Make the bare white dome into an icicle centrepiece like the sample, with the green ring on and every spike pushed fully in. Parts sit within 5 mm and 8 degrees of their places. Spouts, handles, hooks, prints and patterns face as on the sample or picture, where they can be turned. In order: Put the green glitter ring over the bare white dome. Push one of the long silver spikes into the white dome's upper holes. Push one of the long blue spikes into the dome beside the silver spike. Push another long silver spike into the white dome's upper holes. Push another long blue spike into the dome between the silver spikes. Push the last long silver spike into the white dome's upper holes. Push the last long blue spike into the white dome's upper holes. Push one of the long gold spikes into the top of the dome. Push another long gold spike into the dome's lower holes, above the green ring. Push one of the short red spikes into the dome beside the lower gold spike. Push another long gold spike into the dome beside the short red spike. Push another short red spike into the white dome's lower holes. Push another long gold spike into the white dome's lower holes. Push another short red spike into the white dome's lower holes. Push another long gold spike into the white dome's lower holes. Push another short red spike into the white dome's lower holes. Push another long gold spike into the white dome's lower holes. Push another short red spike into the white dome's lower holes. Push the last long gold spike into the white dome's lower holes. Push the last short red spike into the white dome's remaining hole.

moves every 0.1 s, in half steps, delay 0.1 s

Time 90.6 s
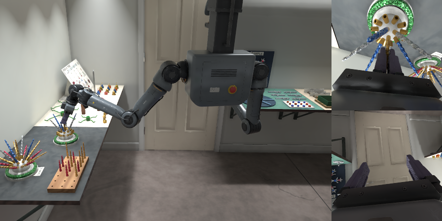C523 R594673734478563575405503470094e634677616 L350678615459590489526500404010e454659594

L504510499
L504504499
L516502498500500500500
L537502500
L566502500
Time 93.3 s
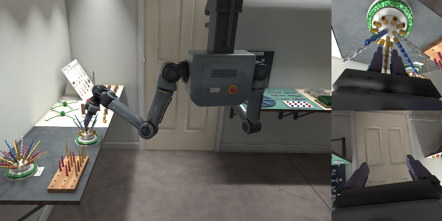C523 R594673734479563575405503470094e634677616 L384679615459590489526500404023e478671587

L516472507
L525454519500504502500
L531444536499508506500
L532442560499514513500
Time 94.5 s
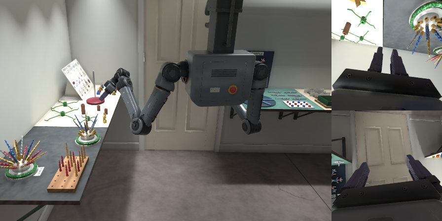C523 R594673734479563575405503470094e634677616 L402652659432573510488502401023e467666587

L553482593506532509500
L563484588506532507500
L569486587507534505500e518512537
L572488582507534503500e528516541
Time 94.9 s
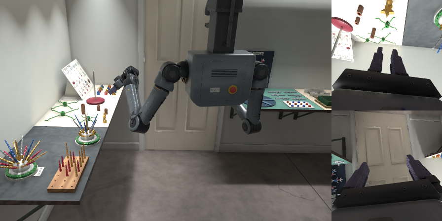C523 R594673734479563575405503470094e634677616 L416648679433568530464505407023e467667593

L574488582507534503500
L573484580507534505500
L571480580508534507500
L567478581506532507500
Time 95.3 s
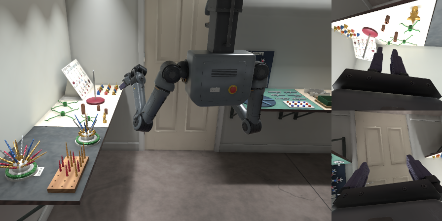C523 R594673734479563575405503470094e634677616 L432645696441564549441508419023e470668601

L558478577506528507500
L542480560506522507500
L527486539503514505500
L514494517
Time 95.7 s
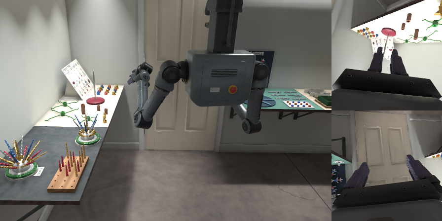C523 R594673734479563575405503470094e634677616 L442641710447559560429507430023e469667609

L503498505
hold
hold
hold
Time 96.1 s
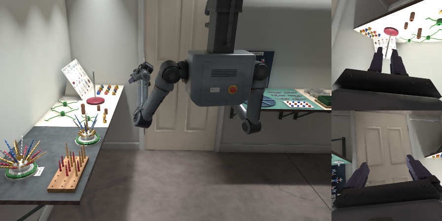C523 R594673734479563575405503470094e634677616 L443640710447559561428507431023e469667609

B500500505
B499501512
B498501521
B498502530
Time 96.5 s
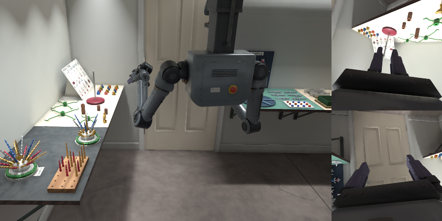C523 R589673735476563574406503467094e633677617 L439640705445559559431507428023e469667605

B497502538
B497502545
B496502552
B495502559
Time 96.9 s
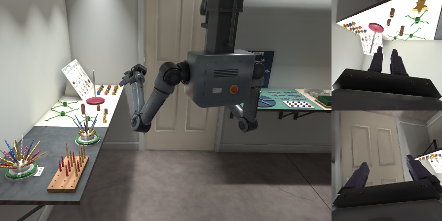C523 R570673735466563570411503454094e629677624 L425640685438559551441507420023e468667590

B494502565
B494502570
B494502573
B494503577
